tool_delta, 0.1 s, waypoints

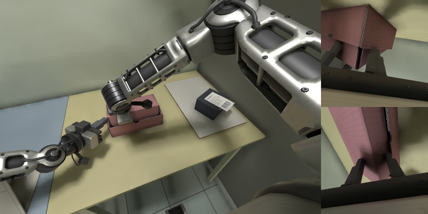R -146 400 356, -17 86 48, 28 50 -82, 50. L -230 422 336, 34 32 88, -93 0 36, 0. Base. Head -19 46. Camera 504, 0 71 70, 100 0 0

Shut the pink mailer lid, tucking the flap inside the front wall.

R501499503498500500499 L507499502499502500500 B500500500 E498500
